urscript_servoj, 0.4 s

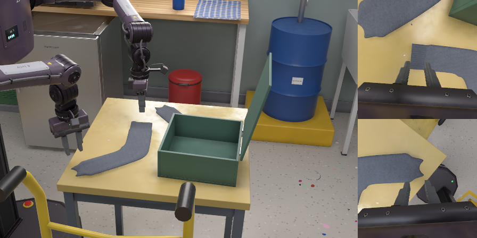R joints 78 52 -97 118 -76 -15 20, 387 -178 78, 3 4 -100, -71 -70 -5, 31. L joints 86 33 -102 88 -73 -5 -22, 516 142 83, 5 -2 -100, 23 -97 3, 31. Torso joints 781. Base. Camera 947 -1239 862, -18 85 -50, 98 22 3
servoj([1.3677, 0.9026, -1.6930, 2.0559, -1.3254, -0.2570, 0.3434]) # right
rq_move(183) # right
servoj([1.4945, 0.5704, -1.7715, 1.5356, -1.2773, -0.0866, -0.3808]) # left
rq_move(184) # left
set_torso([0.781])
set_base([0.000, 0.000, 0.0000])

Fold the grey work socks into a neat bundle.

servoj([1.4157, 0.8180, -1.7515, 1.9955, -1.3417, -0.2211, 0.3847]) # right
servoj([1.5122, 0.5650, -1.8284, 1.5758, -1.2821, -0.0535, -0.3410]) # left
set_torso([0.783])
